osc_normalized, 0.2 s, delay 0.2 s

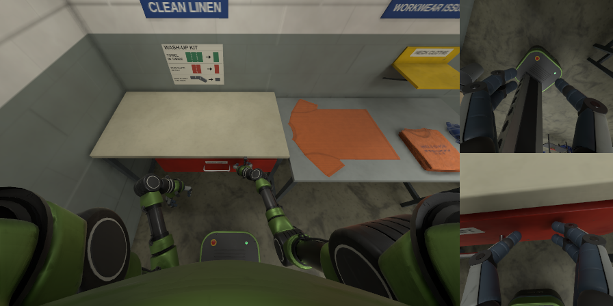R 584 -79 799, 70 0 -71, 0 -100 0, 48, tips 0 -33 146, 12 32 146, -12 32 147. L 319 247 924, -12 -4 -99, 57 -82 -3, 61, tips 0 39 146, 12 -38 147, -12 -38 147. Base. Camera 101 1 1707, 54 0 -84, 1 -100 0

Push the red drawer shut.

[0.028, 0.002, 0.007, 0.000, 0.000, 0.000, 0.22, 0.000, 0.000, 0.000, 0.000, 0.000, 0.000, 0.000, 0.000, 0.000, -0.002, 0.000, 0.001, 0.000, 0.000, 0.000, 0.04, 0.000, 0.000, 0.000, 0.000, 0.000, 0.000, 0.000, 0.000, 0.000, 0.000, 0.000, 0.000]
